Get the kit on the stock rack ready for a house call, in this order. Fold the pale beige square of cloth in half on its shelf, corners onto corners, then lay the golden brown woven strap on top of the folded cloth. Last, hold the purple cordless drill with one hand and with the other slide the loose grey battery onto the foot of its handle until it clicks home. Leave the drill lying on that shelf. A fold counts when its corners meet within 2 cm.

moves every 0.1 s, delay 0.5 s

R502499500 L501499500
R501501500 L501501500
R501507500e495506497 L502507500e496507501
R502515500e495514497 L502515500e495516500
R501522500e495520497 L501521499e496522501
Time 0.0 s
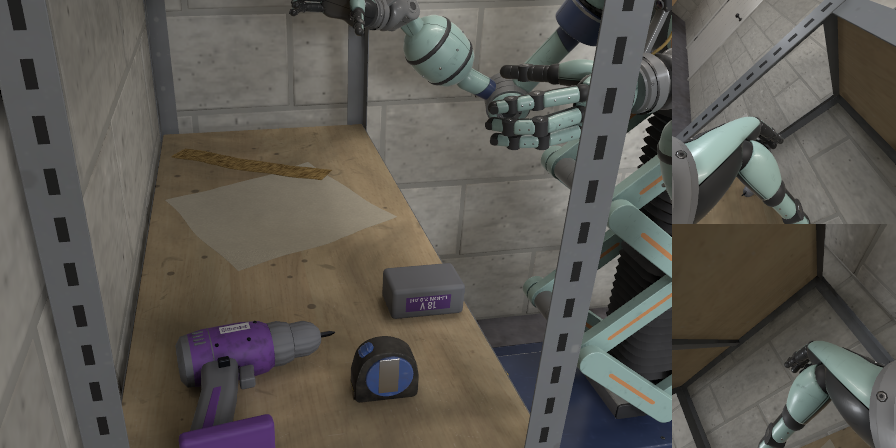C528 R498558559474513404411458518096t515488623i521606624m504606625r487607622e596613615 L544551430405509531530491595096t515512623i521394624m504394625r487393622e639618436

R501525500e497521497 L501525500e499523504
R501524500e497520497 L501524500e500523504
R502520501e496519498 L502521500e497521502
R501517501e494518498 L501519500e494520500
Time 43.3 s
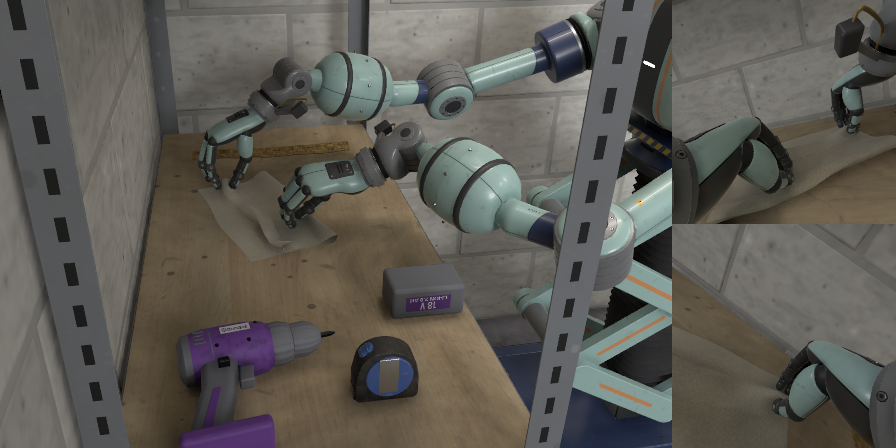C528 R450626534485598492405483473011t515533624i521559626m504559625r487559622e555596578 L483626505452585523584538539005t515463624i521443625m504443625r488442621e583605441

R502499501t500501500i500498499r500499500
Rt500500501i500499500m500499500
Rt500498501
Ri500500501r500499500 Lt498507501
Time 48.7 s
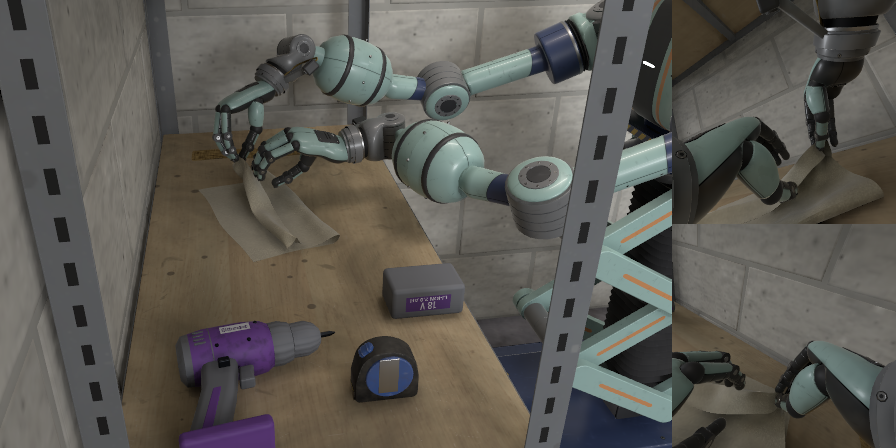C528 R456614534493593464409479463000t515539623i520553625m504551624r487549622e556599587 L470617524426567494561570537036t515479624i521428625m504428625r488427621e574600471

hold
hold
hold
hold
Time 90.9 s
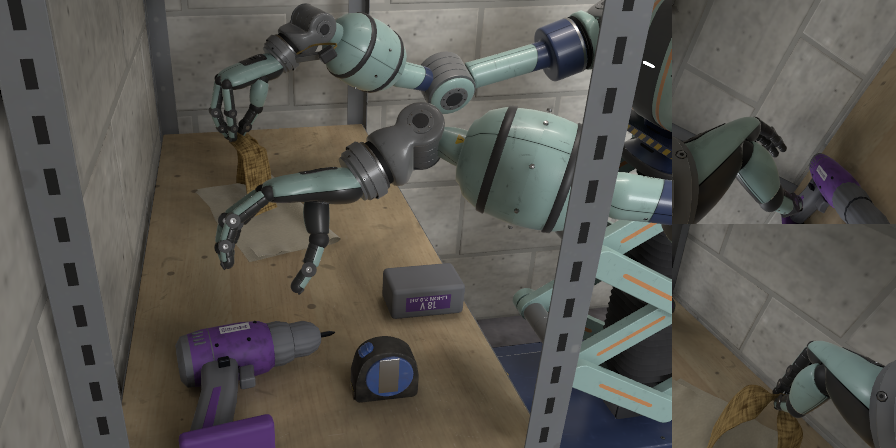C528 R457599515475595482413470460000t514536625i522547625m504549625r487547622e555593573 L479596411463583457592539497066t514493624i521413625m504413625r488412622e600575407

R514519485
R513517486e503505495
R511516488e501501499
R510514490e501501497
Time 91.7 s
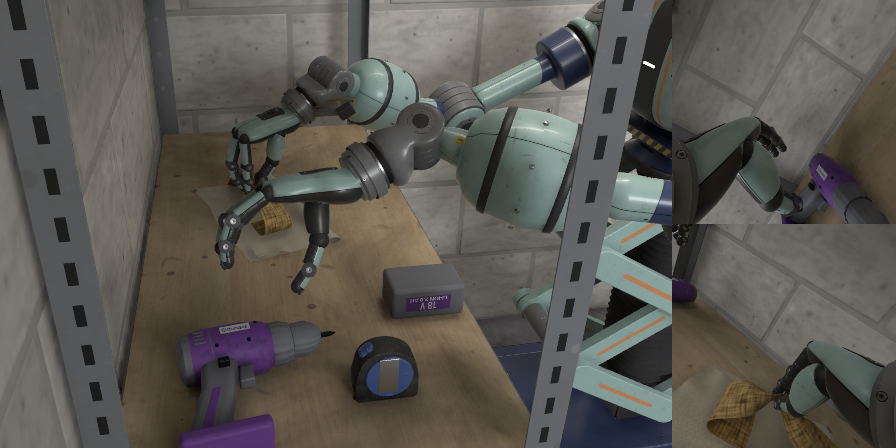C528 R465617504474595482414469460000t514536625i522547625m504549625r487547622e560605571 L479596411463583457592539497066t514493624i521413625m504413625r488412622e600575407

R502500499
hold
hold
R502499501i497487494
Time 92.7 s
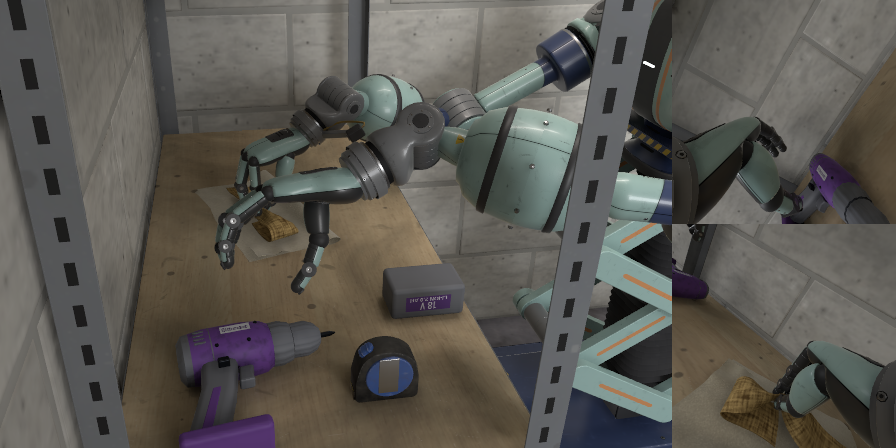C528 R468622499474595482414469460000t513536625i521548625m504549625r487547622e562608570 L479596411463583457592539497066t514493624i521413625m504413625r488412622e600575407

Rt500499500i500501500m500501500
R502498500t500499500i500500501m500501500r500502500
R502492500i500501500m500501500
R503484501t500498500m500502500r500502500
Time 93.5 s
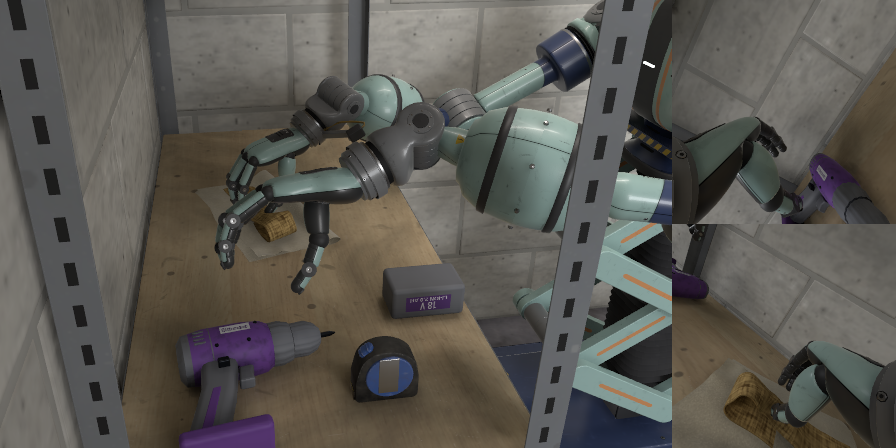C528 R468622499474595482414469460028t515525624i521568626m504568625r487568622e562607570 L479596411463583457592539497066t514493624i521413625m504413625r488412622e600575407

R516467506495501496500t500495500i500505500m500505500r500505500e493487506
R515473505495501497500t500493500i500507500m500507500r500507500e492487510
R509485504e495491506
R504495501499500499500
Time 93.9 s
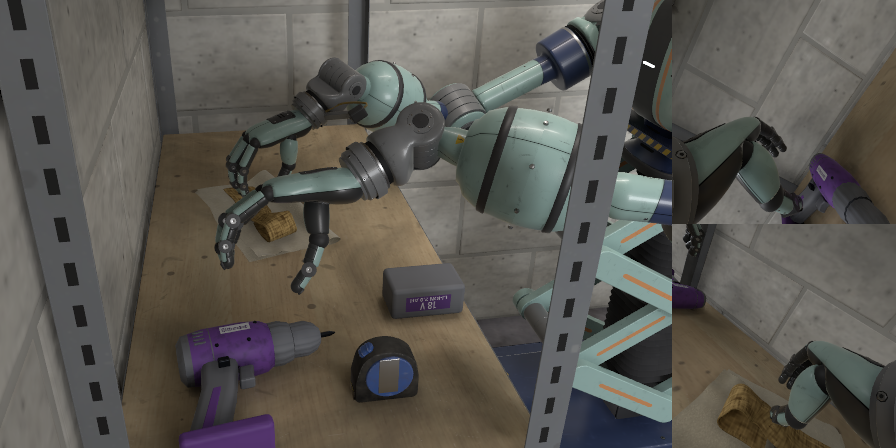C528 R470611500476595480413470462034t515522624i521572625m504572625r487572622e560604570 L479596411463583457592539497066t514493624i521413625m504413625r488412622e600575407

hold
hold
hold
Le494493505
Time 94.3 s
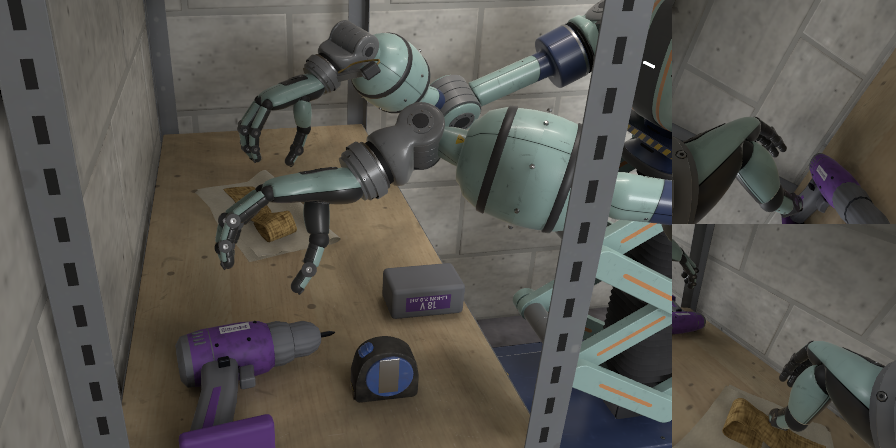C528 R476599502480594474411471465047t515516624i521578625m504578625r487578622e558601575 L479596411463583457592539497066t514493624i521413625m504413625r488412622e600575407

Le495486504
Le493482504
Re499497496 L501498501e493482506
L501498501e493482507
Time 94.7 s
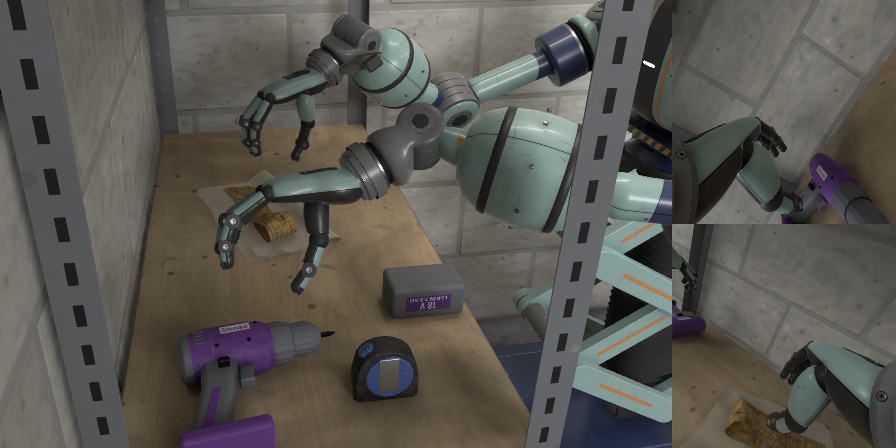C528 R476599502481594473411472465051t515514624i521580625m504580625r487580622e558601575 L479596411463583457592539497066t514493624i521413625m504413625r488412622e600575407

Le492482508
L502498501e493483508
Le492484509
Le491485510
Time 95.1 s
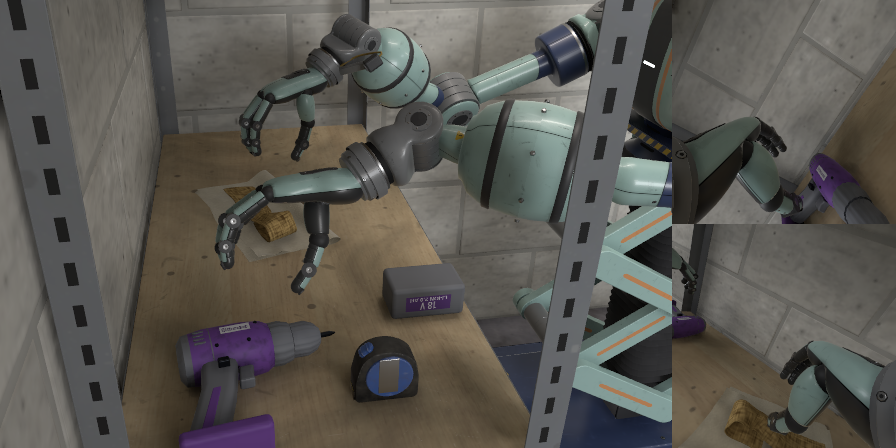C528 R476599502481594473411472465051t515514624i521580625m504580625r487580622e558601575 L479596411463583457592539497066t514493624i521413625m504412625r488412622e600567407

L501499501e491486511
Le491484512
Le490484513
L502498501e490484514
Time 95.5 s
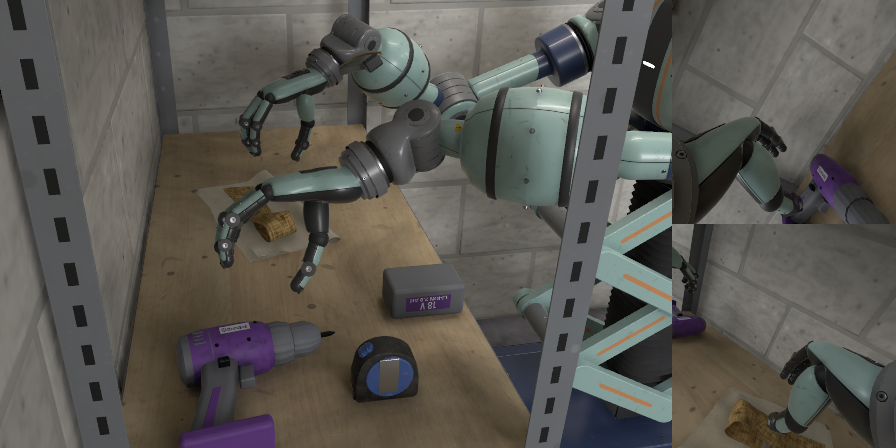C528 R476599502481594473411472465051t515514624i521580625m504580625r487580622e558601575 L479596411464583457592539497066t514493624i521413625m504412625r488412622e601558407

L502499501500500500500e489485515
Le487485517
Le487485518
Le489491515
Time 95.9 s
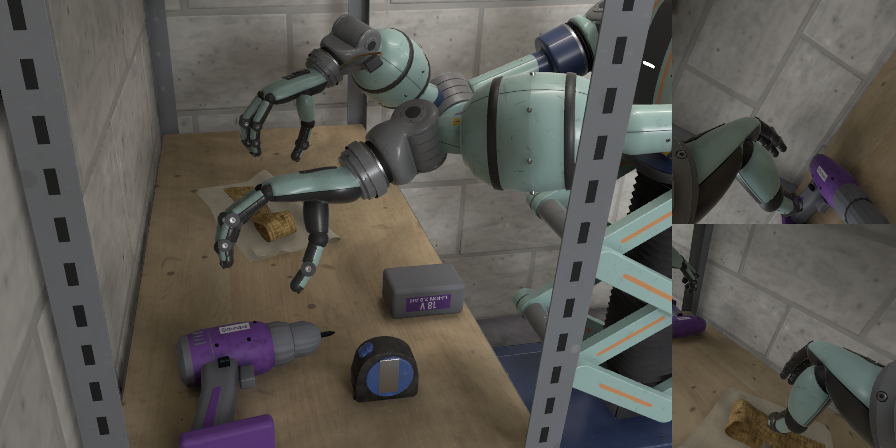C528 R476599502481594473411472465051t515514624i521580625m504580625r487580622e558601575 L479596411463583457592539497066t514493624i521413625m504412625r488412622e600550409

hold
hold
hold
Rt500498501i500503500m500501500
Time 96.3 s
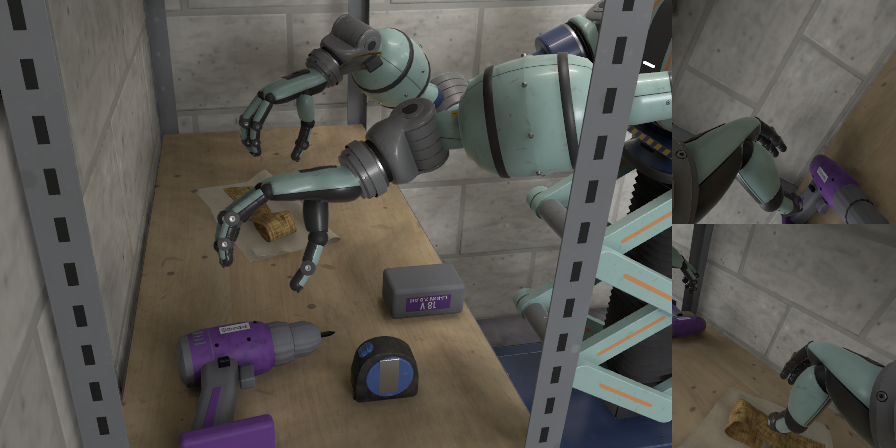C528 R476599502481594473411472465051t515514624i521580625m504580625r487580622e558601575 L479596411463583457592539496066t514493624i521413625m504412625r488412622e599542413

Rt500486501i500516498m500509499r500504500
Rt498470496i500529494m500521497r500518498
Rt498461488i500538487m500538490r500532493
Rt500465483i500533485m500536487r500540486
Rt501478485i500522487m500524489r501529487
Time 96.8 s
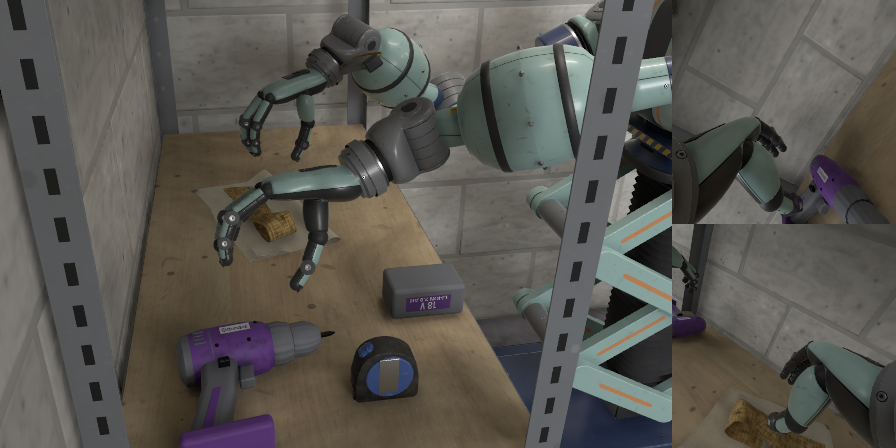C528 R476599502481594473411472465052t515513624i521581625m504580625r487580622e558601575 L479595411463583457592539497066t514493624i521413625m504412625r488412622e599540414

Rt502491492i500510493m500514491
Rt501497496r500509494
hold
R506499496499500499500t500501500i500499501m500501500r500502499 L501500498
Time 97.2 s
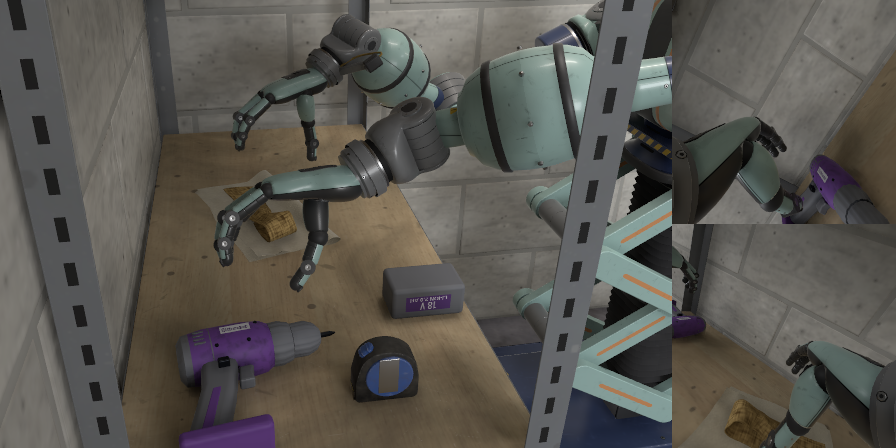C528 R476599502481594473411472465096t513474616i521620614m504616617r487612616e558601575 L479596411463583457592539497066t514493624i521413625m504412625r488412622e599540414

R514499488496501497500t500501501m500499501e499497497 L500502495
R523499479493502494500t500503503i500496503m500497503r500496503e500499496 L499505492e489514504
R530498473490502492500t500501501i500498501m500499500e501501494 L499505490e489517503
R535499468488502491500t500505503i500496502m500498500r500494505e503504491 L499506488e489518503
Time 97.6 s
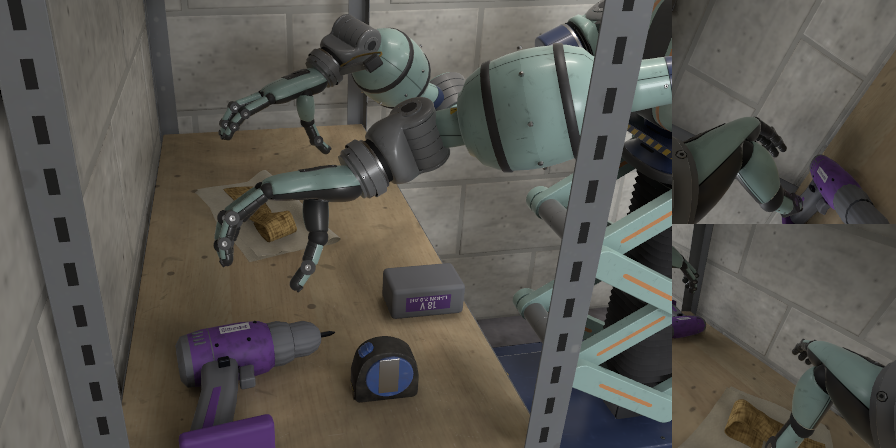C528 R476599502481594473411472465096t515464606i521630607m504630608r488630605e558601575 L479596411464583457592539497066t514493624i521413625m504412625r488412622e599540414

R537499466488502491500t500501501i500498502m500497502r500498502e504504490 L498507488e488520503
R539500464488502491500t500502503i500497503m500496504r500496504e505505488 L497508486e488522503
R540501463487503490500i500498503r500496503e507508484 L497509483e487523504
R539501464487503490500t500505504i500496504m500496504r500494504e505505487 L497509484e487523505
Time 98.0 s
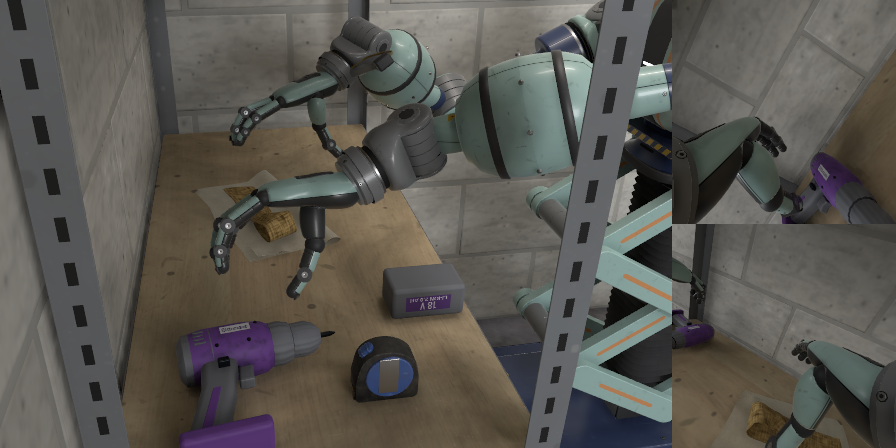C528 R485599493488593464408476470096t515466608i521627609m504628610r488628607e558602574 L478597408464583457592539497066t514493624i521413625m504412625r488412622e599543413

R539500464487502491500t500503503i500495504m500496504r500495503e501498493 L497508486e487523506
R537499465488502491500t500506504i500494504m500495504r500495504e498493496 L498507487500499501500e487519508
R536500466488503491500t500508505i500493505m500495504r500496503e497491496 L499506489e486514510
R533500470489502492500t500508505m500494504r500495503e497491496 L500505491500500500500e486512511
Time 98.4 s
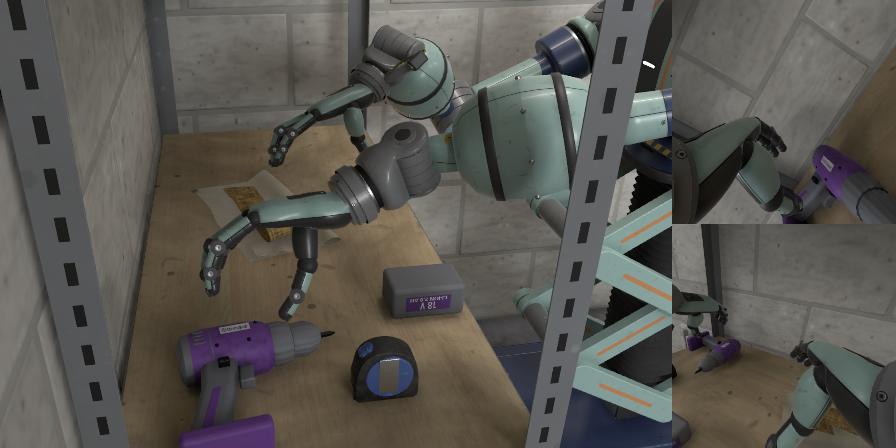C528 R502599477498585448404484478096t515469611i521624612m504624613r488623612e561605570 L475601402464583457592539497066t514493624i521413625m504412625r488412622e598550412

R527499476491501493500t500505503i500495503m500495503e497490497 L500505492
R518499484494501495500t500499499m500496502e497491499 L500504495
R509499493t500500499 L502501498
Rt500501500i500498501
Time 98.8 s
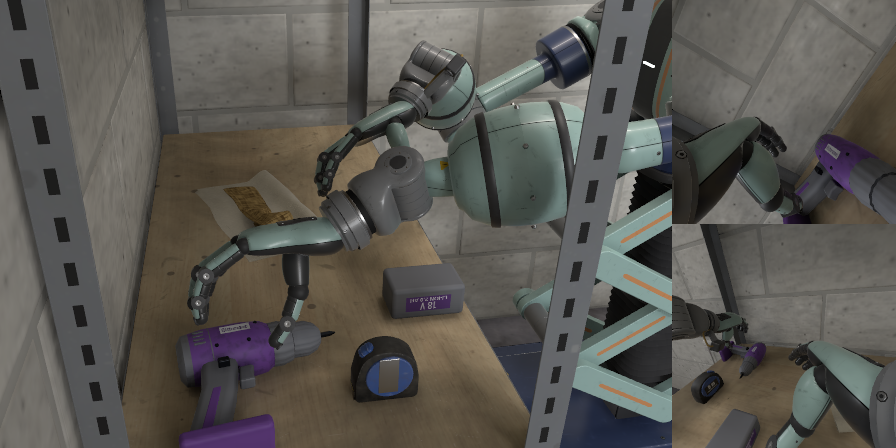C528 R518599461507574433402494484096t515475616i521617617m504619618r488617616e560603567 L473604396464583457592539497066t514493624i521413625m504412625r488412622e596556412

Rt500507502i500494502m500497500
Rt500500501i501500500m500500501
Rt500502501i500499501m500499501
Rt500508502i500496501m500497501
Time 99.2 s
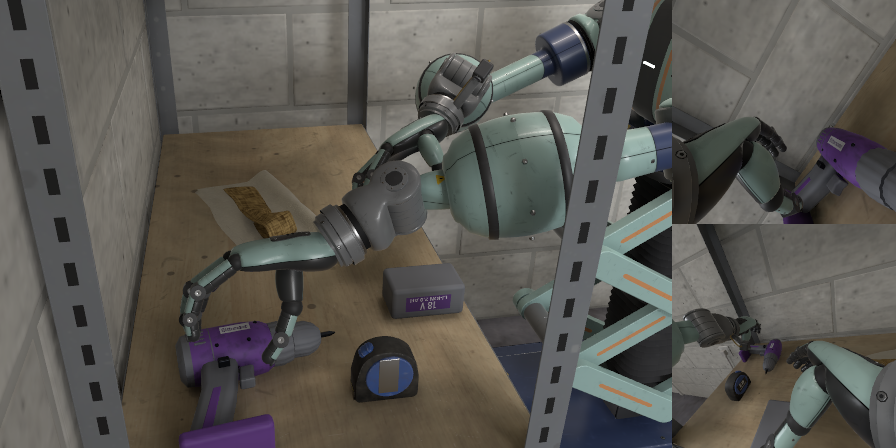C528 R526599453511567427401500486096t515479618i521613620m504614621r488613618e559600567 L472606393464583458592539497066t514493624i521413625m504412625r488412622e595557413

Rt500499500i500502500m500500499 L502501501
Ri500503499m500501500
hold
Rt500498499i500501499m500501500
hold
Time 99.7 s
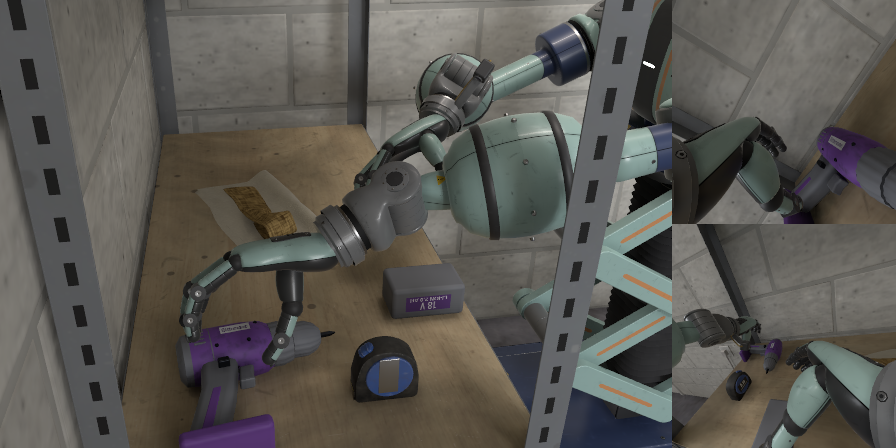C528 R526599453511567427401500485096t515483620i521611621m504612622r488613618e559600567 L472606393464583458592539497066t514493624i521413625m504412625r488412622e595557412

R502501500 L504501501
R503508497 L502506499501498500500
R504516494 L500512497501496500500
R505524490e502504498 L498519495502495500500
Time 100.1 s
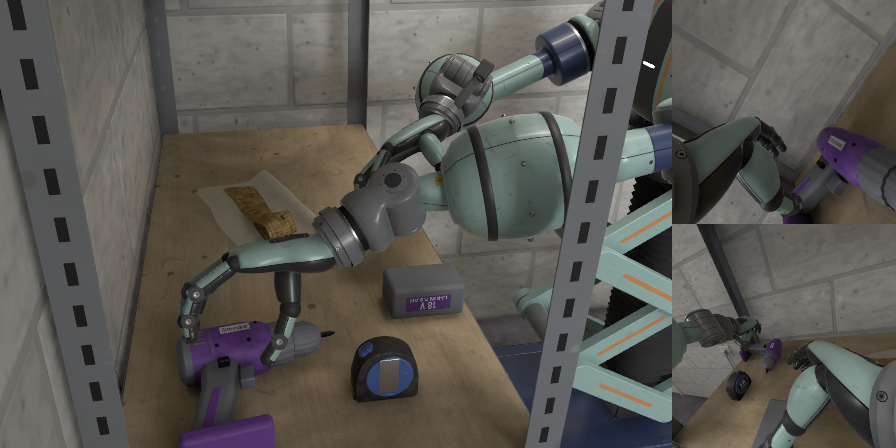C528 R526599453511567427401500485096t515481620i521612621m504613622r488613618e559600567 L472606393464583458592539497066t514493624i521413625m504412625r488412622e595557413

R506529488e501501499 L497522494502494500500
R506529489e500499498 L497522493502494500500
R506528488e499495497 L498520494502496500500
R505524490e498493496 L500517495501498500500
R504518492e499494495 L502513497
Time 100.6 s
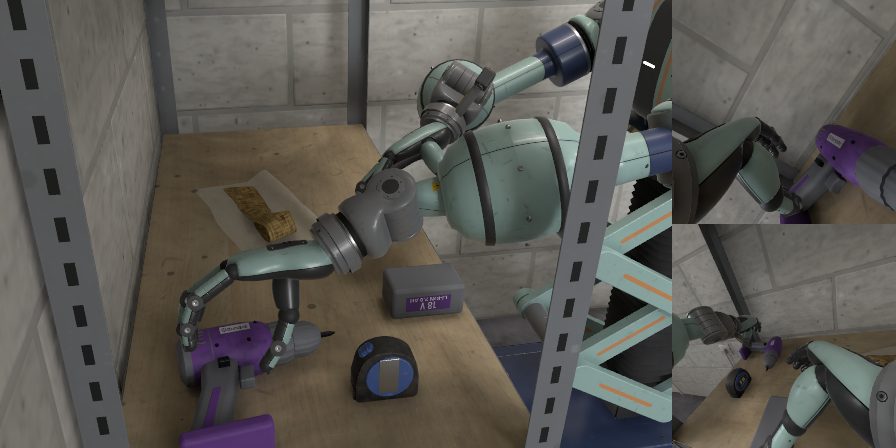C528 R527604452511567427401500485096t515481619i521612620m504613622r488613618e560602566 L471610391465584457592539501066t514493624i521413625m504412625r488412622e592561415

R503512494e500495495 L503509499500499500500
R502508495e501497495 L504506500
R502504498e500497497
hold
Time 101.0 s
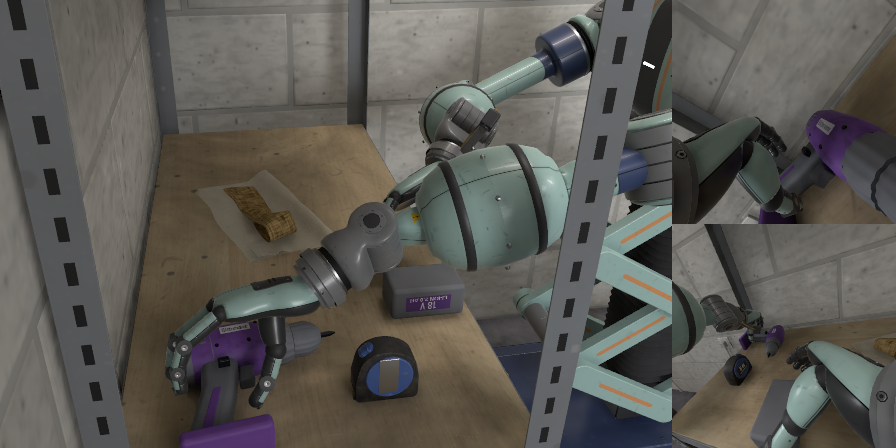C528 R529617446511567427401500485096t515481619i521612620m504613622r488613618e559600565 L468619387469585458592538509066t514493624i521413625m504412625r488412622e586568421

L508499504t501501500
hold
hold
hold
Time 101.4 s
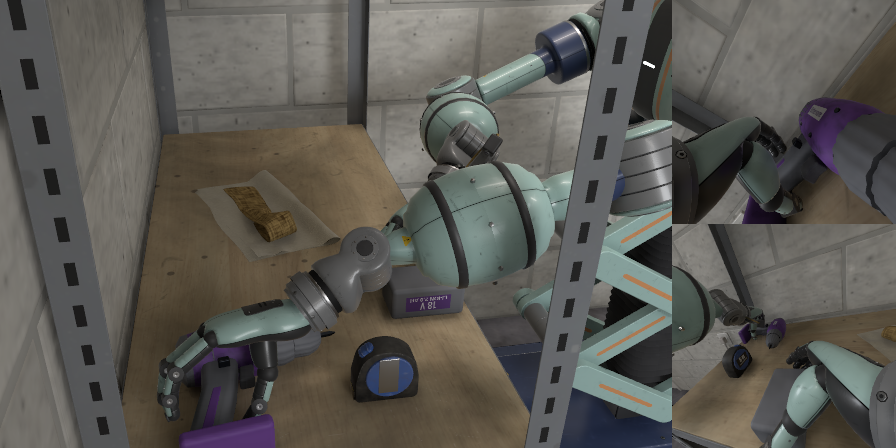C528 R529622444511567427401500485096t515481619i521612620m504613622r488613618e559599564 L466623385470586458592538510066t514493624i521413625m504412625r488412622e584571425

Lt502502500
Lt502502501
hold
hold
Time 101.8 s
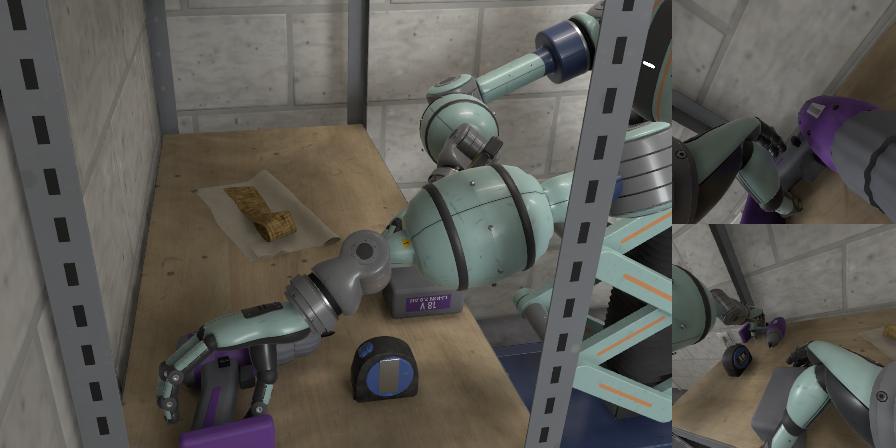C528 R529622444511567427401501485096t515481619i521612620m504613622r488613618e559598564 L466623385470585458592538510066t514493624i521413625m504412625r488412622e584571424

hold
Lt502503500
hold
Rt500503502i500496502m500497502r500498502 Lt501500499i500504500m500503500r500503500
Rt500505503i500495503m500495503r500496503 Lt501498499i500505500m500505500r500504500
Ri500495503r500495503 Li500505500r500504500
Rt500505502i500495502m500495502r500494502 Lt500495500i500505500m500505500r500505500
Rt500505502i500495502m500495501r500494501 Lt500494500i500505500m500505500r500505500
Rm500495501 Li500505500m500505500r500505500
Rt500503501i500502499m500495500r499495500 L508498504t500495500i500505500m500505500r500505500
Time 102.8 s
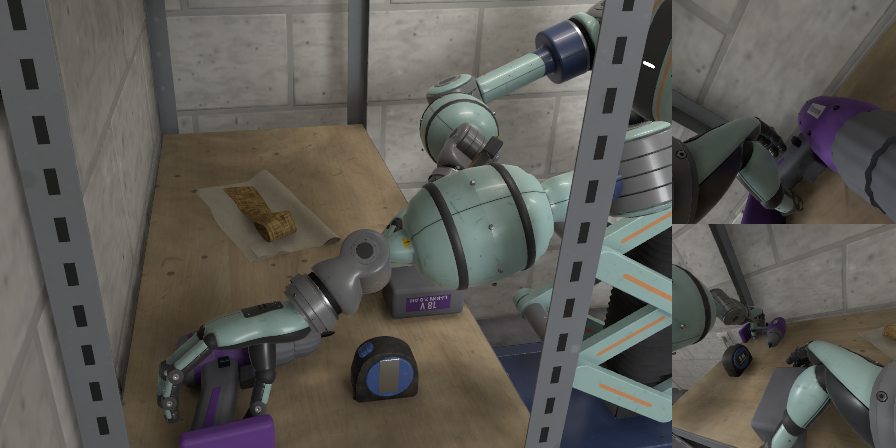C528 R529622444511567427401501485096t515482620i521611621m504611623r488612619e559598564 L466623385470586458592538510064t514493625i521415625m504414625r488413622e584571424

Rt500499499m500495500r499494500 Lt500496500i500505500m500505500r500505500
Rt500507502i500496501m500498500r500498501 Lt500496500i500505500m500505500r500501500
Rt500524504i499487504m500494501r500496501 Lt500501500i500505500m500505500
Rt500542503i499478505m500490501r501494501 Li500505500m500499500
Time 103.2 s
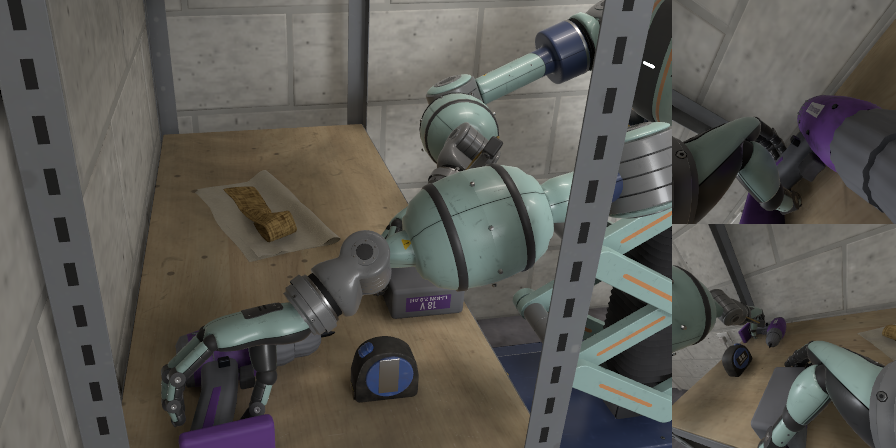C528 R529622444511567427401501485096t515488623i521606624m504605625r488605621e559598564 L466624385470586458592538510052t515487624i521421625m504420625r488419622e584571424

R501500500t500543502i499477504m500487501 Li500505500m500499500
Rt500545500i499472504m500481499r501492501 L507499504i500502500
R501500500500500500500r501491502 Lt501484498i500507498m500506499r500503499
Rm501481500 Lt503468493i499515495m500510497r500505499
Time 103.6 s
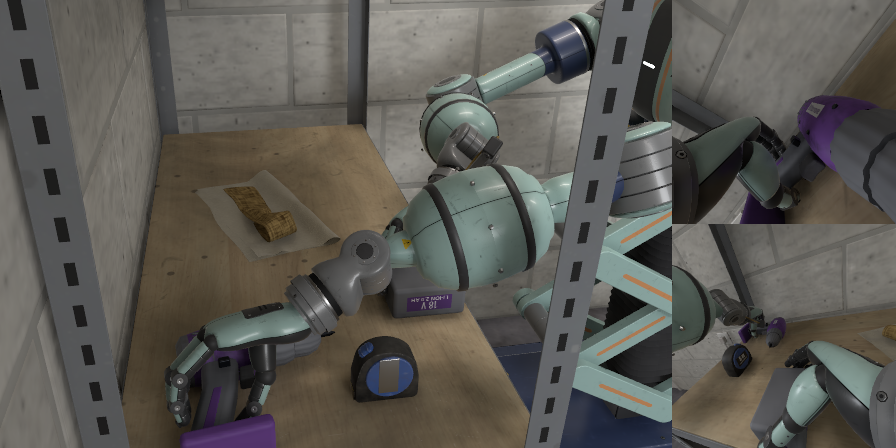C528 R529622444511567427401500485096t516489623i521605624m504602625r487602622e559598564 L466624385469585458592538510044t515485624i521427625m504425625r488422622e584571424

Lt504458486i499522492m501513496r500506499
Lt505459487r500506499
Lt505459486i499523492m501513496
Rt499544500r501493501
hold
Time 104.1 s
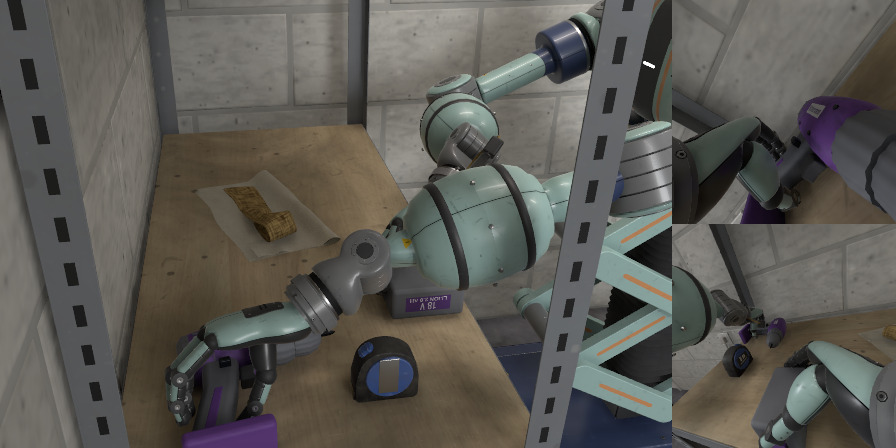C528 R529622444511567426401500485094t516493625i521603625m504602625r487602622e559598564 L466623385470585458592538510041t514485624i521431625m504426625r488423622e584571424

Lr501506499
hold
hold
Rt498544500r501492501
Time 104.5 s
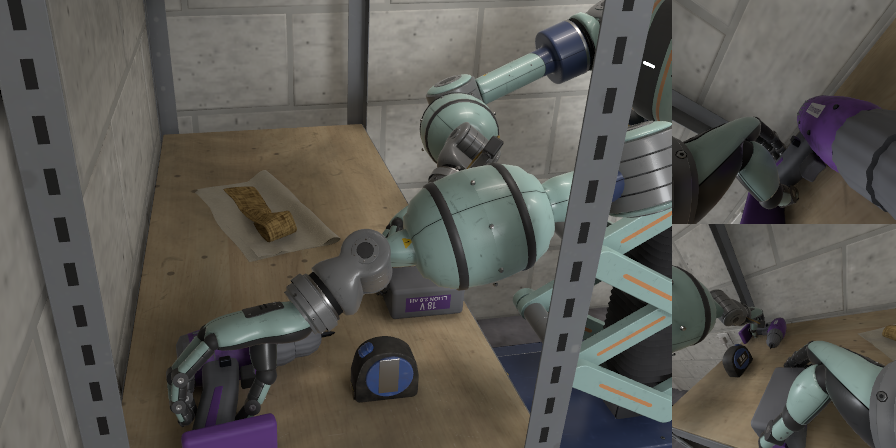C528 R529622444511567426401500485094t516493625i521603625m504602625r488602622e559598564 L467623385470586458592537510038t514483624i520431625m504427625r487423621e584571424

hold
L506499503
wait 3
R503494501501498502500t497544500e497491500 L507498509500499500500
R504487503503497504500e494484502 L507496514501497499500
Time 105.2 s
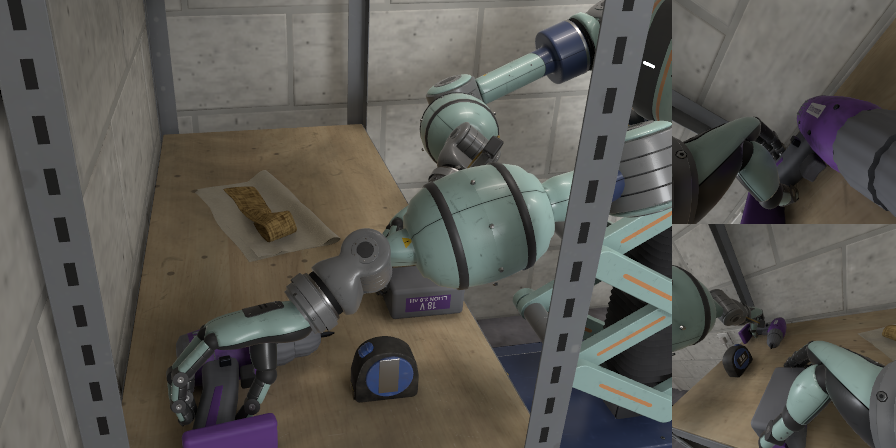C528 R529622444511567427401500485094t516493625i521603625m504602625r488603622e559598564 L466623385470586458592537510038t514483624i520431625m504427625r487423621e584571424

R507480506504495506500e493482504 L507497521501496499500
R510478509505494507500e493482506 L507497525500495500500
R513480513506493509500 L507497528499494501500
R516486517508492509500t501543501r501491502 L508498529500493501500
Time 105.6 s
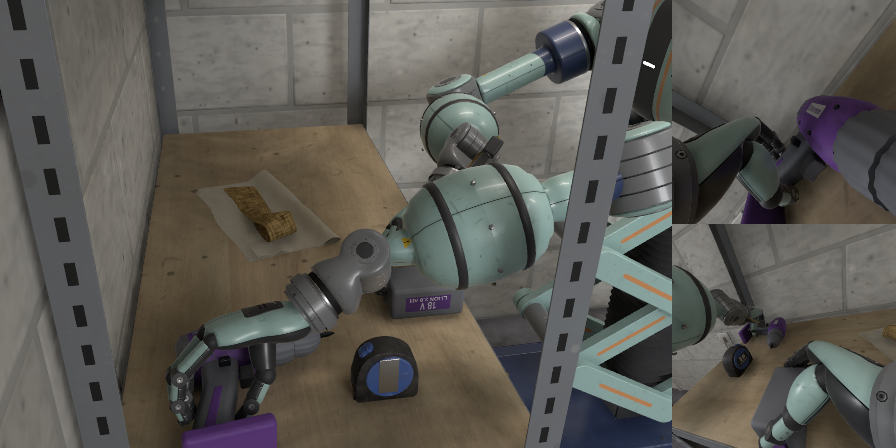C528 R529622444511568427401500484094t515493624i521603625m504602625r488603622e558597565 L467623386471586458592537510038t514483624i520431625m504427625r487423621e584571424

R518493521508491510500 L509497530500493500500
R521497523508491511500 L510498531500494500500
R522501524509491511500t502544501 L510498531500494500500
R522500524509490511500e495487519 L510498529500494500500
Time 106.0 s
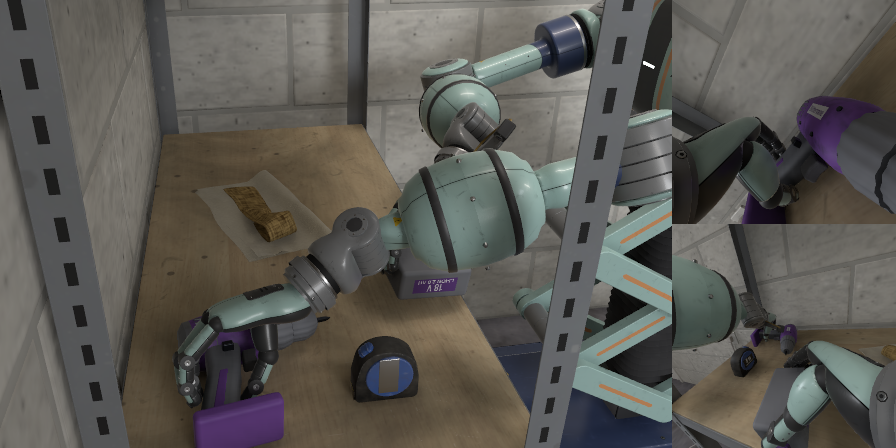C528 R533615448510574433403491476094t513493624i521603625m504602625r488603621e555589568 L467623395474586456592536517038t514483624i520432625m504428625r488424621e584567424

R522501524509490511500 L510499526500495500500
R520501522508492510500 L511499522500495500500
R518501518507493508500 L510499518500496500500
R513500514506494506500t502545501i498474504r501493501 L508499513500497500500
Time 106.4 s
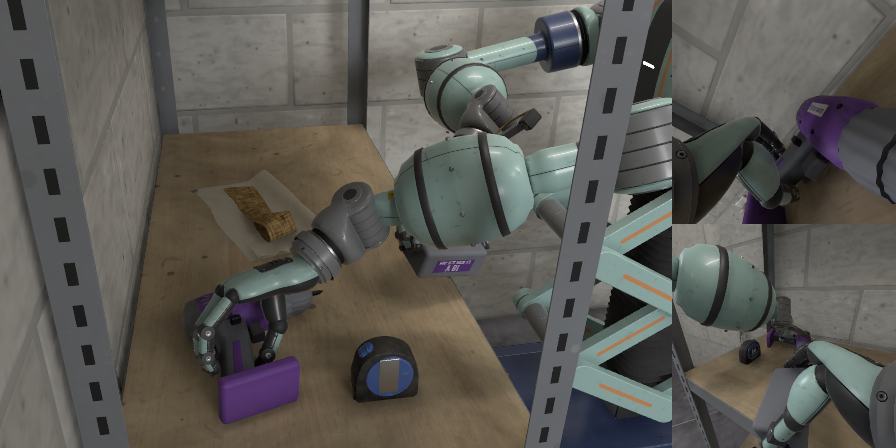C528 R541614457505583444410480462095t513492624i521602625m504602625r488603622e553585576 L471623407478586453589537526038t515483624i520432625m504428625r488424621e584564424

R508499508 L506499508
hold
hold
hold
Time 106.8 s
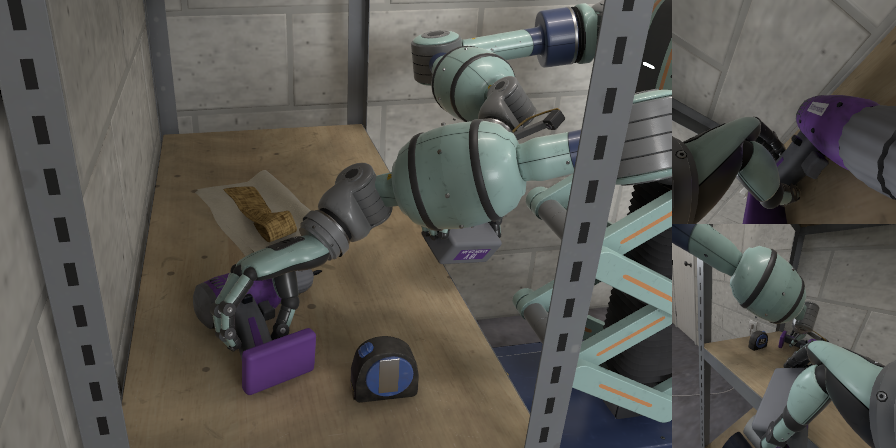C528 R549615467499589454419473448095t514492624i521602625m504602626r488602622e552580583 L474623416481585452587537532038t516483624i520431625m504428625r488425621e583562426

hold
Li501523492m499511497
hold
hold
R504499502502498503500 L506498507500499500500
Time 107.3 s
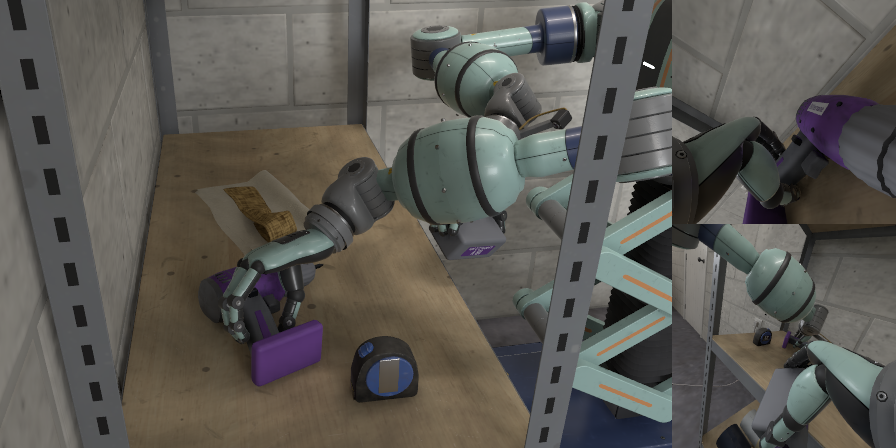C528 R550616469499590457421472445095t515492624i521603625m504601626r488602622e551579584 L475623418482586452587537533038t516483624i520431625m504428625r488425621e583562426

R507499503504495506500 L511498513500498500500
R509499504507493509500 L514498518500498500500
R510500505508492510500 L517498518500497500500
R511500505509491511500e499485498 L520499518500496500500t501460486m501511497e495499507
R512500505509490511500e499482499 L522499518500495500500
R512499505509490512500 L525499517500494500500
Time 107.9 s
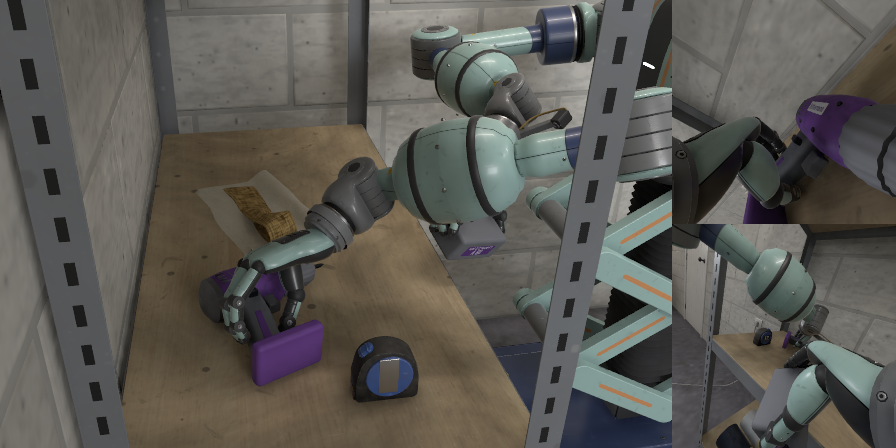C528 R551616470497591458423471443095t515492624i521603625m504601626r488602622e551578584 L476623420483586451586537534038t516482624i522432625m503428625r488425621e583561426

R512500506510490512500 L528499515500493500500
R511499505509491512500 L529499511500492500500
R510500504509491511500 L529499508500490500500e496500505
R509500502509490511500 L528499505500488500500
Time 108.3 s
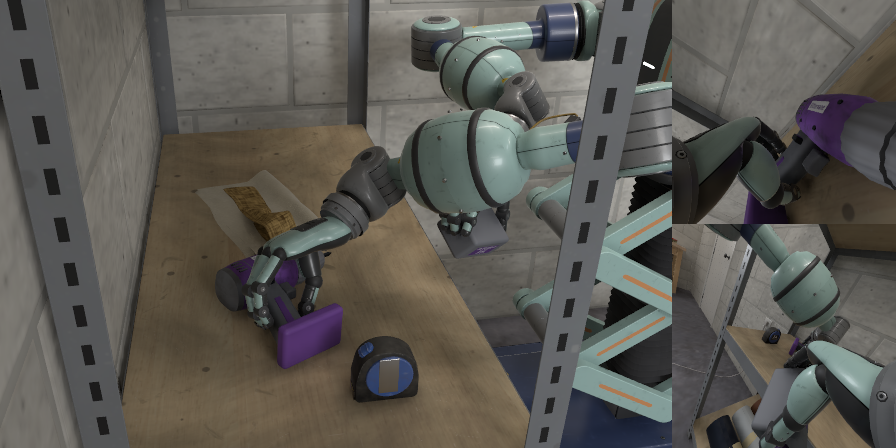C528 R554617472488594468436468430095t515492624i521603625m504601626r488602622e551571582 L483622427485586451585537539037t517482624i522431625m504429625r488425621e584558426

R507499501509490512500 L527499505500486500500
R504500500510490512500 L526500504500484499500
R502499498510490512500 L523499504500484499500t499460486r500504500
R502499497509490512500 L521499504500483500500
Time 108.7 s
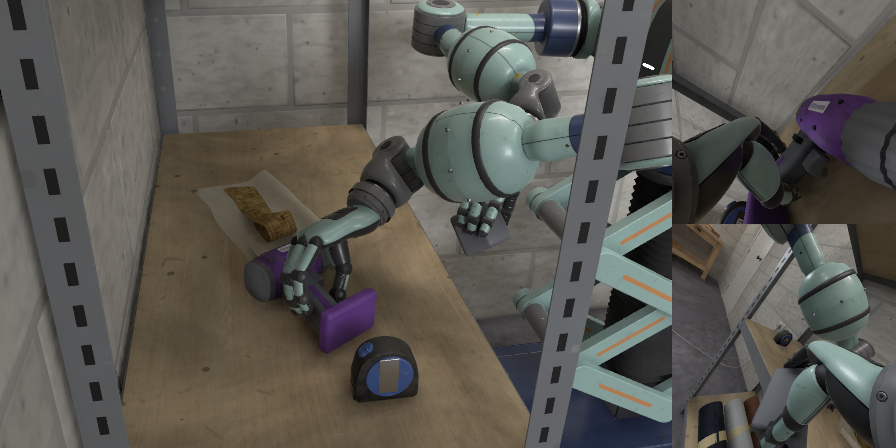C528 R558617474476595478452469418095t515492624i521603625m504601626r488602622e551564580 L495622433490586449579537548037t517482624i522431625m504429625r488425621e585557424

R502498497509491512500 L519499504499482500500
R502498497509491511500 L515499505499482500500e487509520
R502499497509490511500t499544501i498474504 L513499506500482500500e486509522
R501500498509491511500 L510499507500483500500e486505525
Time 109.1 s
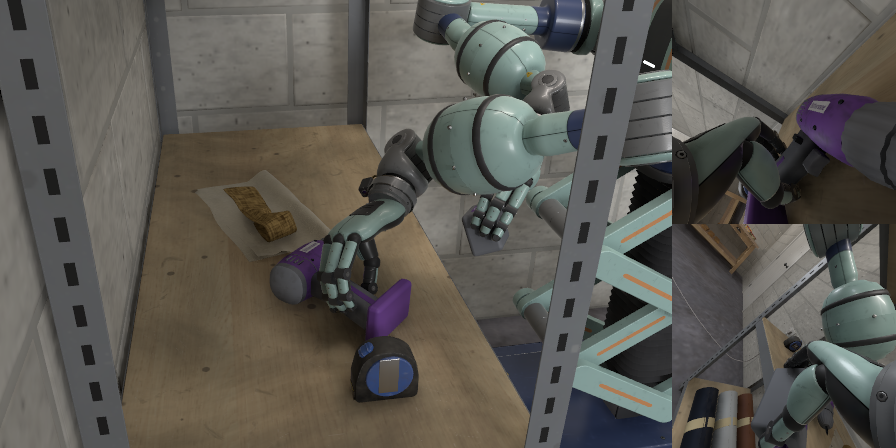C528 R559618475462592487471475408095t516492624i521603625m504601626r488602622e552557576 L506622434502586449567537564037t517482624i522431625m504429625r488425621e583558426

R500499496508491511500e505487491 L508499508500484500500e485504528
R496500494507492510500e504490491 L506498508500485500500e487504528
R492500492505494507500e503495492 L505498508500486500500e487504528
R489501490504496505500e501502494 L504498507500487500500e489507525
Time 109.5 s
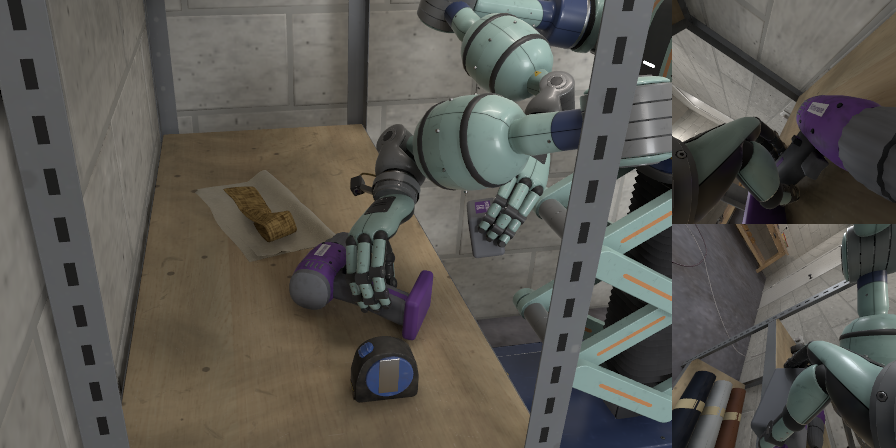C528 R559618474449586492489484402095t516492624i521603625m504601626r488602622e554551571 L514623436515586451548537579037t514482624i522432625m504428625r488424622e580560432

R486500488502497504500e498511496 L503498506500489500500t505460486i498521493m500512496r500507499e490510522
R484501487502499502500e495520499 L502498503
R485501487501499502500t498544501r502493501e495523498
R488501490501499502500e496521498
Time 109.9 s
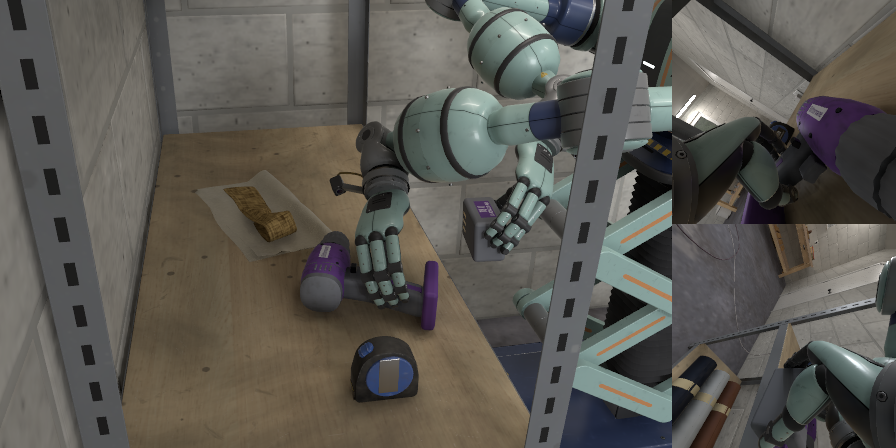C528 R557618472438578494503495400095t516492624i521603625m504601626r488602622e557545566 L517623439527586456528537589037t513482624i522432625m504428625r488423622e576559440

R491500493e497515500 L502498500500499501500
R496499496500499501500e498510500 Lt506459486
hold
hold
